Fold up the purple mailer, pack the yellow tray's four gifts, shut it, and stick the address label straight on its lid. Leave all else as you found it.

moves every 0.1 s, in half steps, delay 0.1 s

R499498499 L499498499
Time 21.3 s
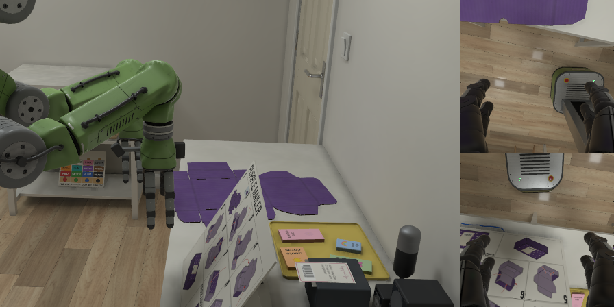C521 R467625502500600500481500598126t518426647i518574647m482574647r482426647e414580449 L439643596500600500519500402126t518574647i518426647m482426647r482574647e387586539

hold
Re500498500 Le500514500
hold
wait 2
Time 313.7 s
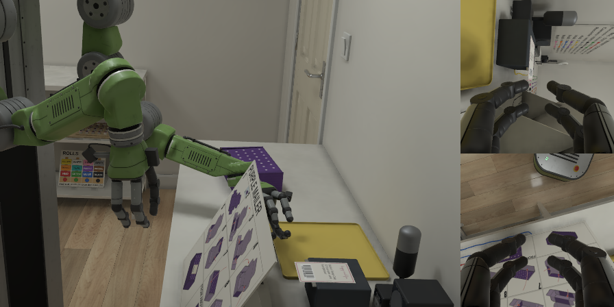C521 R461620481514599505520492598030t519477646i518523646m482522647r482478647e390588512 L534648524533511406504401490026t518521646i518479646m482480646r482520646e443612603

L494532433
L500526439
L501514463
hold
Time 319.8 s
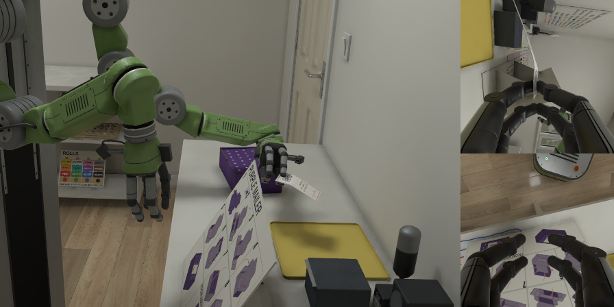C521 R468621492514599506514492599030t519477646i518523646m482522647r482478647e396588521 L534631569502504400510401496000t518503645i518494646m482495645r482504645e461605624

B486553562
B484557567
B483559569
B484559569
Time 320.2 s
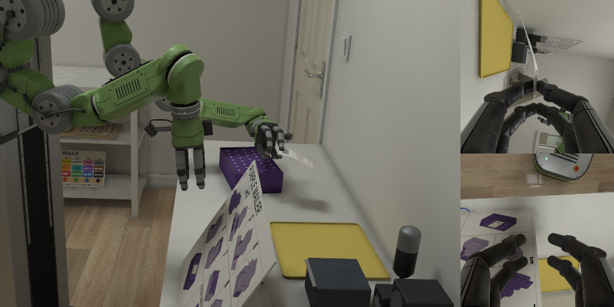C521 R486620533512599508496492600030t519477646i518523646m482522647r482478647e409588547 L537631621520503402511401499000t518503645i518494646m482495645r482504645e454605660

B484558568
B485554564
B487549558
B490542549
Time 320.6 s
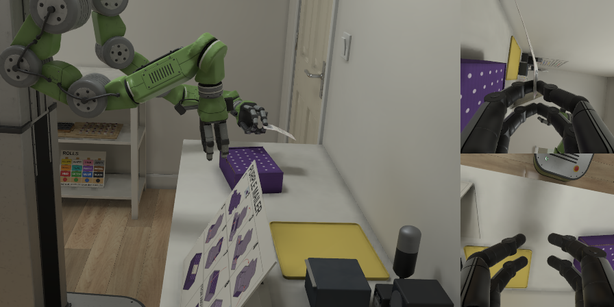C521 R496620580510599510476493597030t519477646i518523646m482522647r482478647e418588578 L528631677539503408511401501000t518503645i518494646m482495645r482504645e440605698

B492534539
B494524528
B497513516
hold
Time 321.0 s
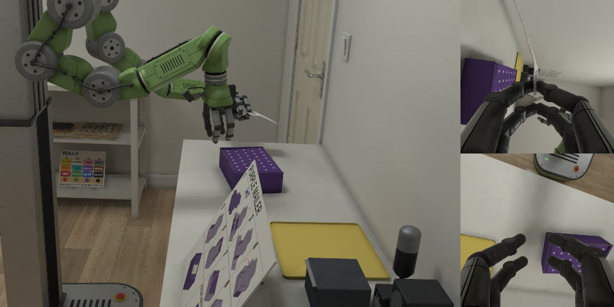C521 R497620609509599511465493593030t519477646i518523646m482522647r482478647e420589597 L518631709550503413510401502000t518503645i518494646m482495645r482504645e427605719

hold
Lt500471480i500543463
hold
hold
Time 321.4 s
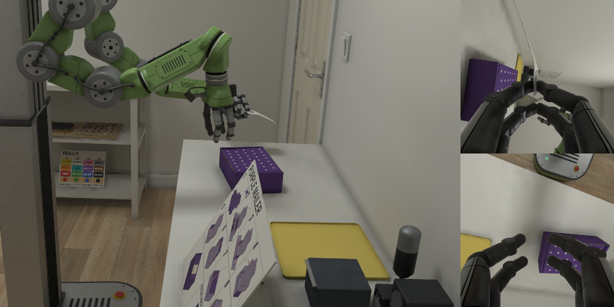C521 R498621610509599512464492593030t519477646i518523646m482522647r482478647e421589599 L517631710551504414511401502000t518503645i518494646m482495645r482504645e427605720

hold
hold
hold
hold
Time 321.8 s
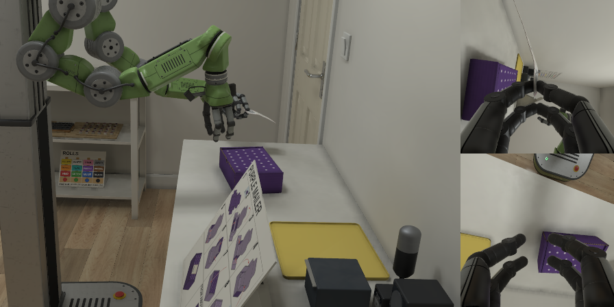C521 R497620611509599511464493593030t519477646i518523646m482522647r482478647e421588599 L517631711551503414510401502000t518503645i518494646m482495645r482504645e427605721

R525506516506502503500t500502500i500498500m500497500r500503500 L494500459
R551512539509506507500t500505500i500496500m500494500r500505500 L489502421
R564516548509506509500i500496500r500505500 L489504405500500502500
R566516548511506507500t500505500i500496500m500494500r500505500 L489502405
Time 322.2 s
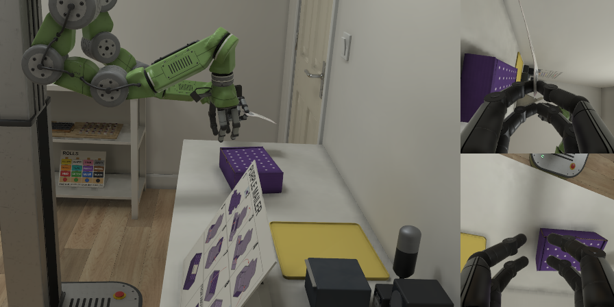C521 R502622615507599515466489593026t519479646i518521646m482520647r482480647e427588600 L516631703551504414511401502000t518503645i518494646m482495645r482504645e423607715

R564514550511506507500t500505500i500496500m500494500r500505500 L488502407498502500500
R562514550511508507500t500505500i500496500m500494500r500505500 L486504406498502500500
R562514548512508505500t500505500i500496500m500494500r500505500 L486502408
R564516548510506505500t500505500i500496500m500494500r500505500 L486504408498500502500
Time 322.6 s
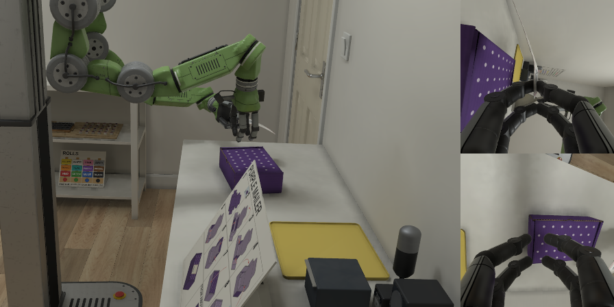C521 R516625626500598522471479593015t519486646i518517646m482513647r482486647e442585603 L514632683550504414512401502000t518503645i518494646m482495645r482504645e415610706

R564514550509506507500t500505500i500496500m500494500r500506500 L486502408
R564514550511508507500t500505500i500495500m500494499r500506499 L486504406
R562516548511508507500t500505500i500495500r500506499 L488504407500502500500
R558514545510506505500i500495500r500504500 L490504415500502502500
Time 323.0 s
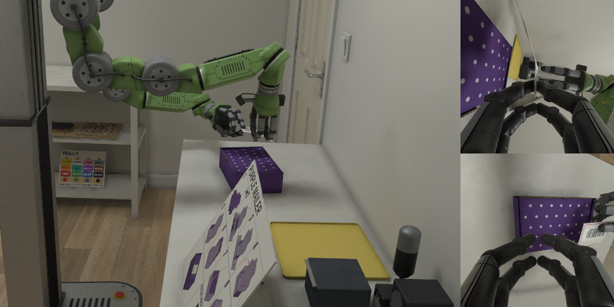C521 R530629636495596529477471593004t519492646i518512646m482506647r482492647e458580606 L512633663550504413513401503000t518503645i518494646m482495645r482504645e407612699

R537508530506504503500i500495500 L491502447
Ri500495500 L494498481
Rt500508496i500488494m500487494r500513493
Rt500513494i500483491m500481490r500520490
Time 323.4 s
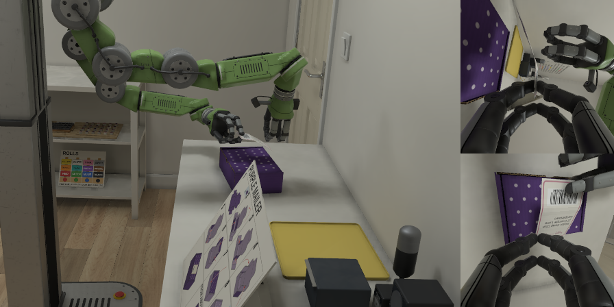C521 R539631643492594533481466592000t519494647i518508647m482506647r482493648e467576609 L510634651549505413514401502000t518503645i518494646m482495645r482504645e404612697

Rt500506497i500494496m500491496r500509496
Rt500504499i500496499m500493498r500506498 L500500500
Rt500503499i500497499m500494498r500505498
R500498500i500496498m500494497 L500500502i500544462
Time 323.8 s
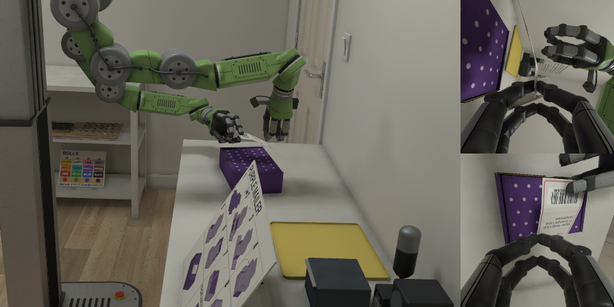C521 R538631643493594533481466592000t519496646i518508646m482506647r482494647e467576609 L510634651549505413514401503000t518503645i518494646m482495645r482504645e405612697

hold
Rr500506497 L498498500
hold
Rm500495497r500505497
Rt500502498 L502502500499500506500
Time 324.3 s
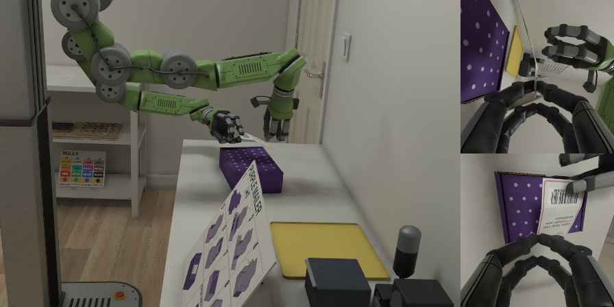C521 R539631643493594533481466592000t519495647i518508646m482506647r482494647e467576609 L510634651549505413514401503000t518503645i518494646m482495645r482504645e405612697

L506506501499500516500
Ri500496498m500495498 L508506501498500524500
L508506501497500528500
R496504502502500500500 L508508503499500528500
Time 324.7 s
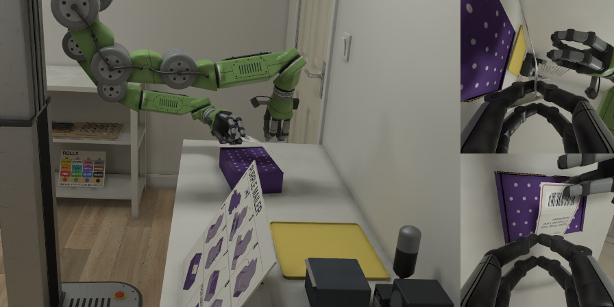C521 R539631643493594533481466592000t519495646i518508646m482506646r482494646e467576609 L512635651548509413524403504000t518503645i518494646m482495645r482504645e406611697

R493516507508500501500 L510508503499500528500
R491524511510500501500m500495498r500504498 L508512501497500528500
R489528513512500503500 L502514500495500528500
R489528515510500501500 L498512500496500526500
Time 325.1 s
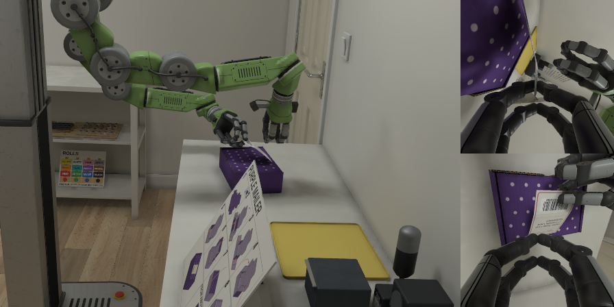C521 R538634644492592537481462590000t519495646i518508646m482506646r482493646e466578608 L514638652546517413544410505000t518503645i518494646m482495645r482504645e410610698

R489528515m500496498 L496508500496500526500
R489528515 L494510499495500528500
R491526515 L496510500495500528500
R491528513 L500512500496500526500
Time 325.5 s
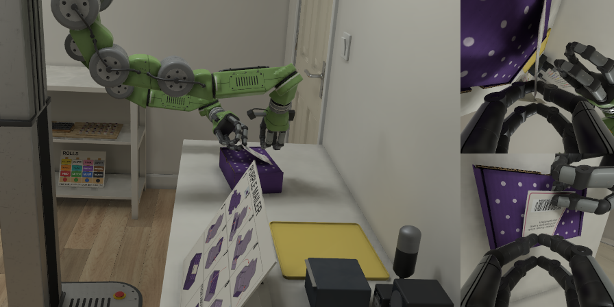C521 R536640648492591541481458589000t519495646i518508646m482506646r482493646e465581608 L513641652542523412561421508000t518503645i518494646m482495645r482504645e412608698

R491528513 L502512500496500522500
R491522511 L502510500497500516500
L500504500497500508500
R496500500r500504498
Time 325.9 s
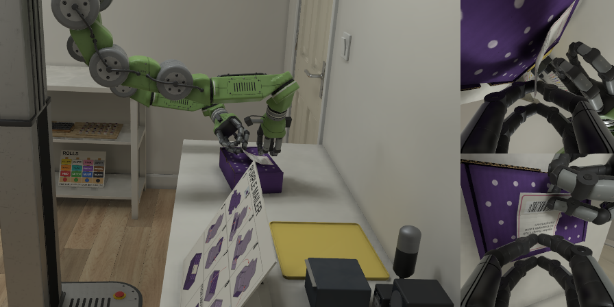C521 R535646650491591541481458589000t519495646i518508646m482506646r482493646e464584610 L514643652538526411573432511000t518503645i518494646m482495645r482504645e416607699

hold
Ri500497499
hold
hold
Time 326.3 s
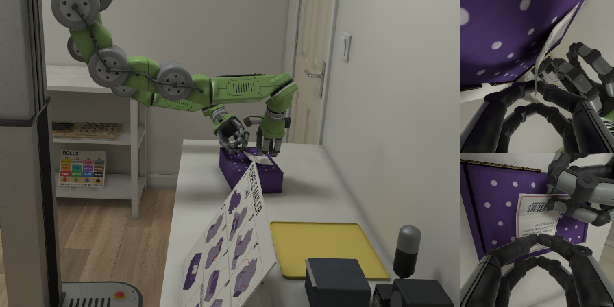C521 R534647651492591541481458589000t519495646i518508646m482506646r482493646e464584610 L514643652537526411573433511000t518503645i518494646m482495645r482504645e416607699

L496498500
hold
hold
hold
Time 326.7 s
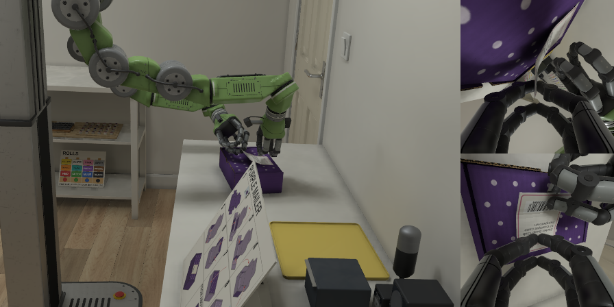C521 R535647651492591541481458589000t519495646i518508646m482506646r482493646e464584610 L514643652537526411573433511000t518503645i518494646m482495645r482504645e416607699

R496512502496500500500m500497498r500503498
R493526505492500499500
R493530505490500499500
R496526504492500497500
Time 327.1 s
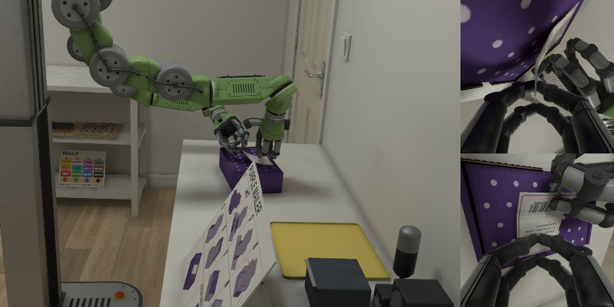C521 R534649651492592539481460590000t519495646i518508646m482506646r482493646e464585611 L514643652537526411573433511000t518503645i518494646m482495645r482504645e416607699

R496522502494500497500
R496520502494500497500t500506497i500489495m500489495r500511495 Lt500478487i500536473m500533477r500466476
R494518501t500509496i500483492m500484492r500516492 L500496498t500492496i500514493m500513494r500487494
Rt500519488i500466478m500468478r500532479 L502492500t500501500i500499500m500500501r500500501
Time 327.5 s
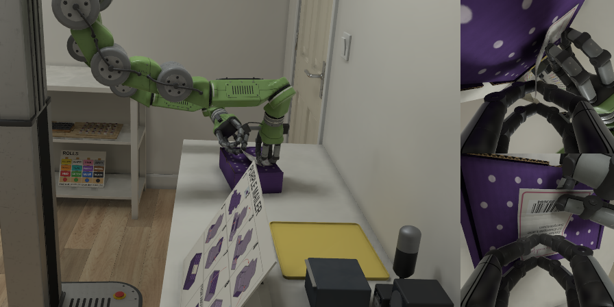C521 R534653651493594534481465592000t519498644i518509646m482506645r482494645e464586612 L513643652537526411573433511000t518503646i518494646m482495645r482504645e416607699

Rt500528480i500455464m500457464r500542465 L502490500m500499500r500501500
Rm500457464r500542466 L500490500t500501499i500499499m500499499r500501499
L490490497t500502500i500498500m500499499r500501499
L482488496t500507500i500495500m500495500r500505500
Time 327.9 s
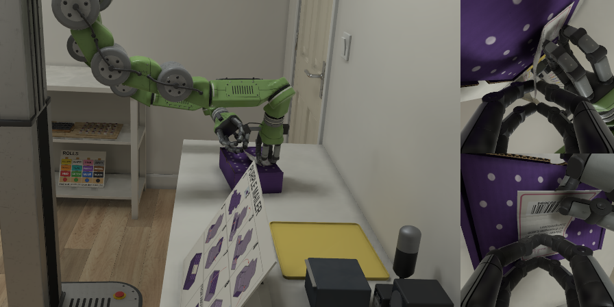C521 R535654652494594534480466592000t519500643i518509646m482505645r482496644e464586612 L514642652537526411573433511000t518505646i518491646m482493646r482507646e416607699

Rm500456465r500541467 L474488496t500510500i500490500m500492500r500509500
L468486493t500509501i500490500m500492501
L467488493i500491500
Ri500455465m500455464r500541467 L465486493i500494500r500503501
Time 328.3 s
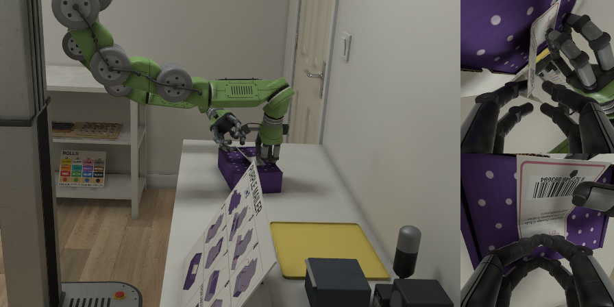C521 R534654652494594534480466592000t519500643i518509646m482506645r482497644e463586612 L509640651538526411573433511016t518515646i518483646m482486646r482514646e411607698

Rt499527481r500542467 L459478490
L457476490i500499500
L472484493i500501500
Rt500527481 Li500502500
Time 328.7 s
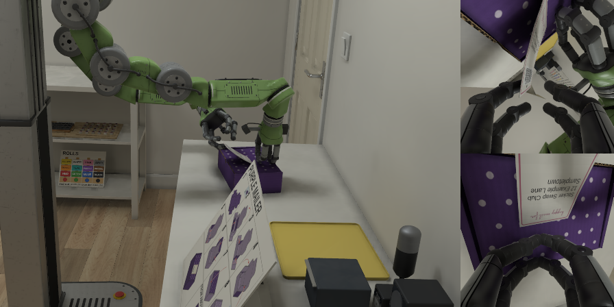C521 R534654652494594534480466592000t518501643i518509646m482506646r482497644e463586612 L501636649538527411573433511023t518517647i518478646m482484647r482517647e402607697

Ri500454464r500541466 Li500502500
Li500503500
L498500500
Rt500524483i500457468m500457467r500538470 L498500500
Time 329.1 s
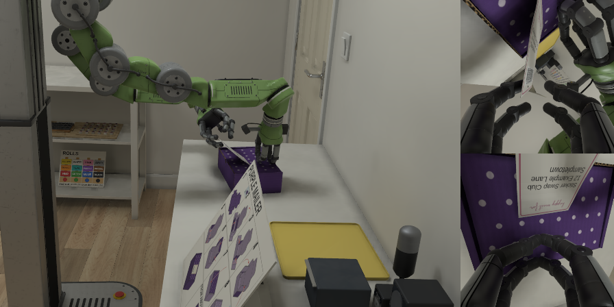C521 R534654652494594534480466592000t518501643i518509646m482506646r482497644e463586612 L500635649538526411573433511021t518517647i518480646m482484647r482517647e401606697

Rt500518487i500464476m500464475r500531478 Li500502501
Rt500512492i500473484m500473484r500523486 L498502500
Rt500506496i500482491m500482490r500514492
Rt500499500i500493497m500492497r500504498 Li500501500
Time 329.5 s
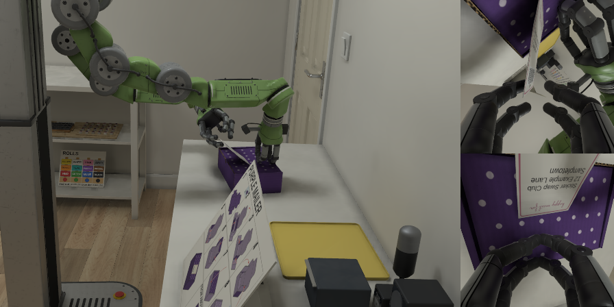C521 R534654652494594534480466592000t519500644i518509646m482506646r482497644e463586612 L500635649537526411573433511019t518517647i518482647m482484647r482517647e401606697

Rt500496500i500498499m500496498r500499500
Rt500509494i500480489m500478488r500516491
R494498497t500521486i500464474m500462473r500532477 L498500498504494498500i500500499
R494476497t500528480i500457464m500455462r500540467 L496500496511484495500
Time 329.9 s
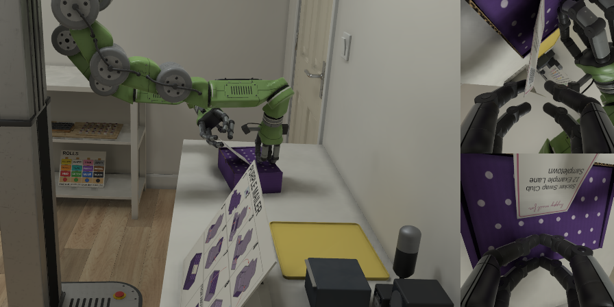C521 R534654652494594534480466592000t519497643i518508646m482507646r482497643e463586612 L500636649538526411573433511018t518517647i518483647m482484647r482517647e401607697

R498454496t500493503i500502501m500502501r500494503e500492498 L495498493515478491500
R501440490t500495504i500499502m500499502r500497504 L493496493515476489500
R504436478i500498501m500498501r500498503 L492498495515474489500
R513432463t500500502i500496500 L494498495515474489500
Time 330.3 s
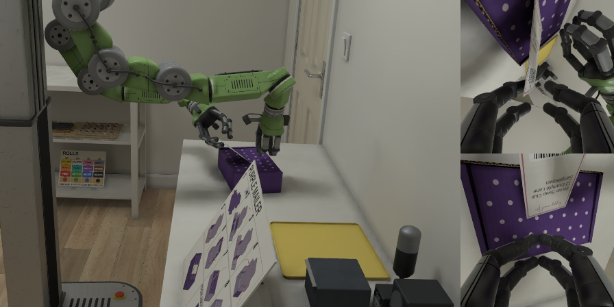C521 R534645650494594534480466592000t519494646i518509647m482508647r482493646e463585612 L500636648553532422567427515018t518517647i518483646m482484647r482517647e391606696

R515446463t500508496i500485493m500485492r500514493 L494500495513480493500t500494500i500499500m500505500r500494500
R508472479500500502500t500521487i500468479m500467478r500532479 L494504495506490497500
Rt500525484i500464474m500463473r500536474 L494506497t500494500m500505500r500494500
Rt500517490i500473483m500472483r500527483 L492508499t500494500m500505500r500494500
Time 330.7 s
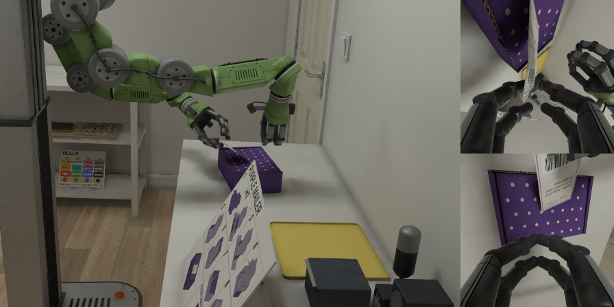C521 R537636644493594534481466592000t519496645i518506646m482505646r482495646e465580609 L499636648563535431562423517013t518512647i518482646m482487647r482512647e383605697

Rt500509494i500482490m500482489r500517490 L492506499t500494500m500505500r500494500
Rt500502498i500493496m500492496r500507496 Lt500495500m500505500r500494500
Rt500499500i500498499m500497499r500502499 L502492500501504492500t500499499r500498499
Rt500499499i500499499m500497498 L512480503504510480500t500492496i500512496m500512494r500487493
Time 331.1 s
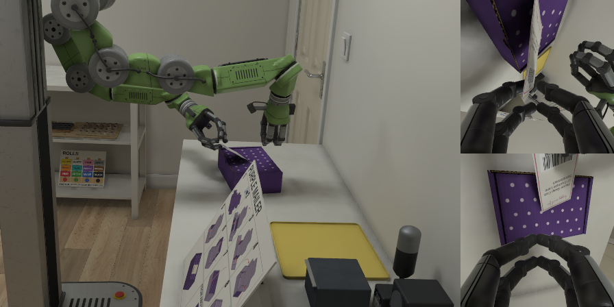C521 R537636645493594533481466592000t519494645i518506646m482506646r482494646e465580609 L498637647563535430562423517007t518505647i518482646m482492647r482506648e382605697

Rt500500499m500497498r500503498 L524476506507512472500t500482489i500529487m500527483r500472482
Rr500503498 L537486509509508469500t500473481i500540474m500540469r500460468
Ri500498499 L545498510507504468500t500473479i500539472m500541465r500458464
L549506512507500470500t500473480m500542466r500458465
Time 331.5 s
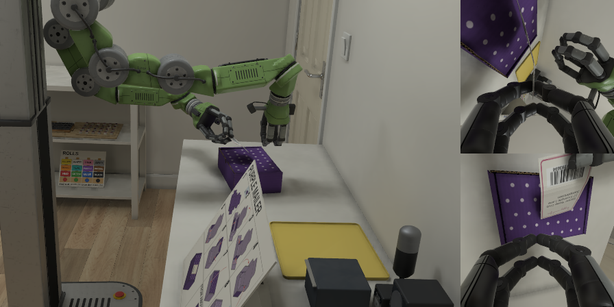C521 R537636645493594533481466592000t519492645i518506646m482506646r482493646e465580609 L505634649564525428546411509000t518500644i518490644m482495645r482504645e387608696

L539506510506498476500i500538474
Rt500502500i500497499 L518504506m500541466
hold
L496498500
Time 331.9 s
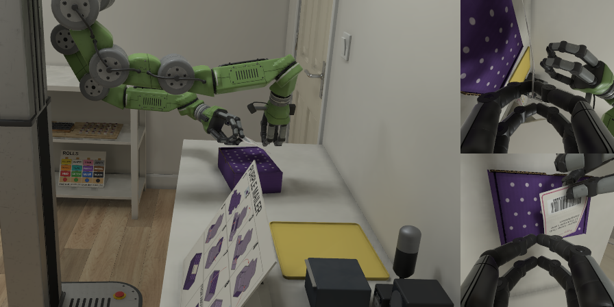C521 R537636645493594533481466592000t519493645i518506646m482506646r482493645e465580609 L512635651567519428534406507000t518499643i518490644m482495645r482504645e393611696

hold
Rr500503499
Rt500498501i500501501m500503501r500496501 L498502500498502500500
Rt500500501i500500501m500502501r500498501 L500506500494514499500
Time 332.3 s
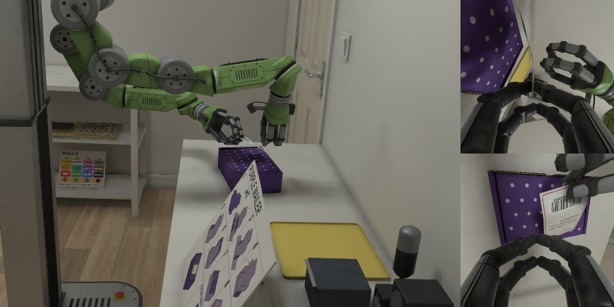C521 R537636645493594533481466592000t519493645i518506646m482506646r482493646e465580609 L511635650567519428534406507000t518499643i518490644m482495645r482504645e393611696

Rr500499501 L502510502490528499500
Rt500502500m500499500 L504510504488534499500
Rt500502500i500498500r500502500 L501514506488530501500
Rt500505497i500490495m500492496r500507496 L500518504492518503500
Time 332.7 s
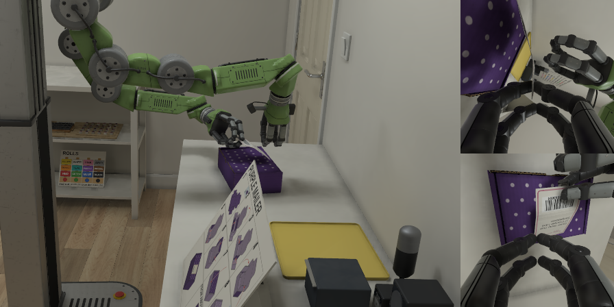C521 R537636645493594533481466592000t519493646i518507647m482508647r482491647e465580609 L512637651552513416534406507000t518499643i518490644m482495645r482504645e402612697

Rt500518489i500472483m500474484r500526484 L498520502497508506500
Rt500522486i500467477m500469479r500531479 L494516497499502516500
R496498500t500514492i500477486m500479488r500520488 L494512497497500530500
R491508505t500506497i500487494m500490495r500510495 L494510497499500536500
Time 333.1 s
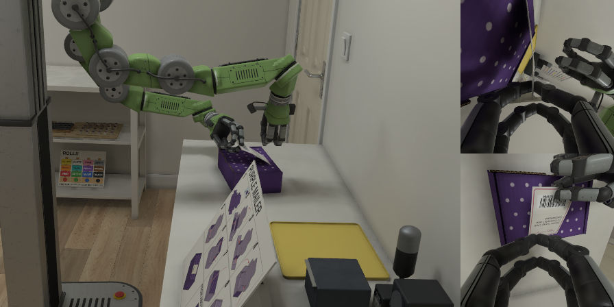C521 R537636645493594533481466592000t519495645i518505646m482504644r482495644e465580609 L511641651547514413543410509000t518499643i518490644m482495645r482504645e408612698

R487518511498500500500t500499500i500498499m500500499r500500499 L496508498499500536500
R485522515496500500500t500499500i500499499m500501500r500499500 L498510498501498536500
R485520515496498498500 L500512500503498534500
R483520512 L502512500503498532500
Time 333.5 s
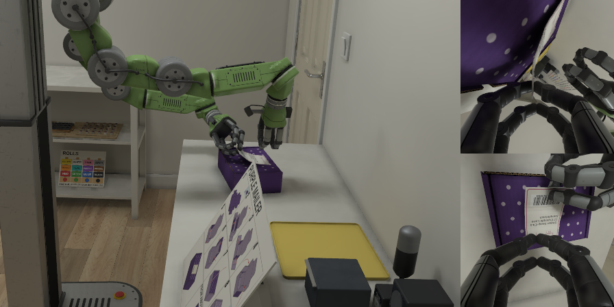C521 R535640647493595532481467593000t519492646i518506646m482506645r482492645e463582610 L511644650542526413566425509000t518499643i518490644m482495645r482504645e409610698

R483520512498500500500 L504512498503498530500
R489510509498500500500 L502508498502498520500
Ri500497499r500502499
Rm500498499
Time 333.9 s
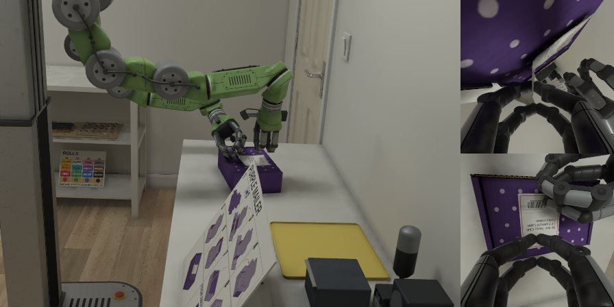C521 R532643649493595530480469593000t519492645i518506646m482507645r482492645e461584612 L512646650538534414578438509000t518499643i518490644m482495645r482504645e413608698

hold
Rr500502500
Rm500498500
hold
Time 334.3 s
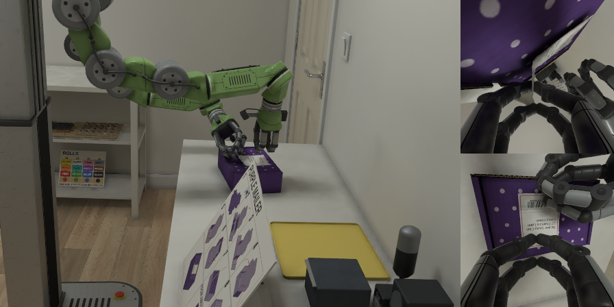C521 R532643649493595530480469593000t519492646i518506646m482506645r482493645e461584612 L512646650538534414578438509000t518499643i518490644m482495645r482504645e413608698

R496498498t500502499i500497499r500503499
Rm500497499 L498496500
hold
R498498500 L498498500
hold
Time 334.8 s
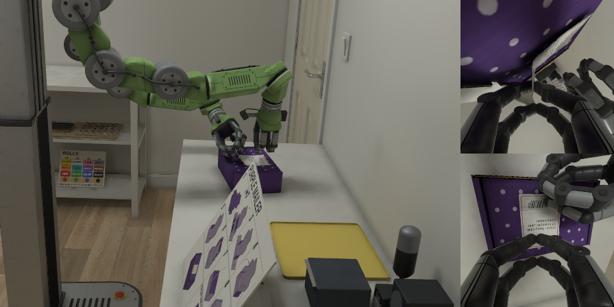C521 R532643649493595530480469593000t519492645i518506646m482506645r482493645e461585612 L512646650538534414578438509000t518499643i518490644m482495645r482504645e413608698

Ri500496499
R495508506498500500500m500497499
R491524515496500498500r500503499 L500500500
R488536521494500497500 L500502500500500502500
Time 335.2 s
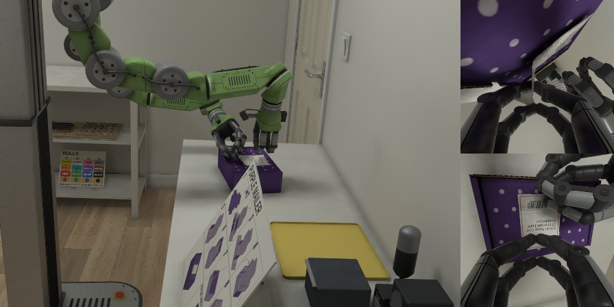C521 R532645650493595529480470593000t519492645i518505646m482506645r482493645e461585612 L512646650538534414578438509000t518499643i518490644m482495645r482504645e413608698

R488538519 L500502500
R493532511496500500500 L500500500500500502500
R493530505
R494526501498500498500
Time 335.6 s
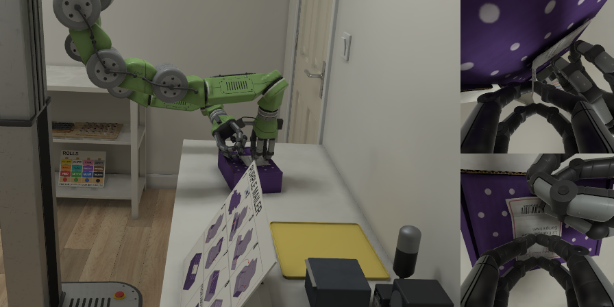C521 R530652653494596526480473594000t519492645i518505646m482506645r482493645e460587614 L512647651537535414579439509000t518499643i518490644m482495645r482504645e414608698

R494526499
R494530501t499513494i500479488m500479489r500519491
R494530501t499524486i500464474m500464475r500534477
R492530501498500502500t499530481i500457464m500457465r500540468
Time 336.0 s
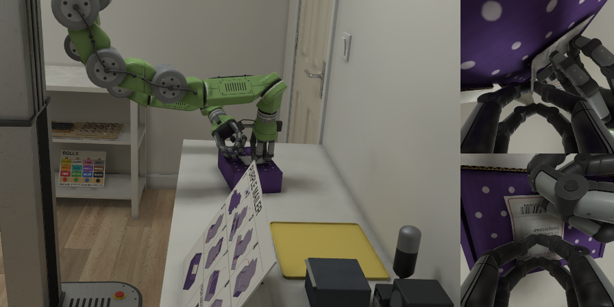C521 R530654653495596526479473594000t519495644i518505645m482506645r482496644e460588615 L512647651537535414578439509000t518499643i518490644m482495645r482504645e414608698

R492528499
Rt500528481m500458466
Rt500528481i500456465 Lt500475482i500538473
hold
